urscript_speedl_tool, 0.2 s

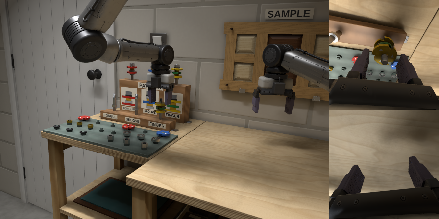R 359 196 856, 0 100 0, 100 0 -8, 94. L -11 210 1016, 0 100 0, 88 0 -47, 58. Base. Camera 325, 1 24 97, 100 -3 0

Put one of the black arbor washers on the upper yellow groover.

speedl(in_tool([0.000, 0.000, 0.000, 0.00, 0.00, 0.00]), a=5) # right
rq_move(0) # right
speedl(in_tool([-0.155, -0.018, -0.055, 0.00, 0.00, 0.00]), a=5) # left
rq_move(99) # left
set_base([0.000, 0.000, 0.00])
